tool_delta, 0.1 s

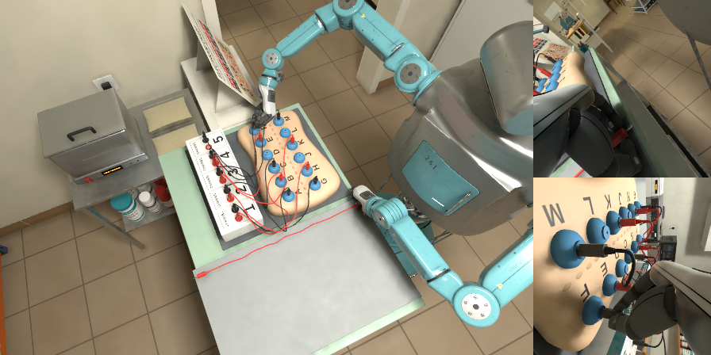R -75 943 690, -62 74 -25, 39 1 -92, 0, tips 14 38 124, 16 58 125, 6 44 64. L 281 1041 409, -1 100 0, 41 0 -91, 11, tips 18 -29 106, 17 -66 108, 7 -43 74. Base. Camera 1896, -3 89 45, 100 3 0

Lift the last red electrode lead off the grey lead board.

R507497508500501500500t506530486i506470485m500500499 L500499501500500500499t500500500i500500500 B500500500
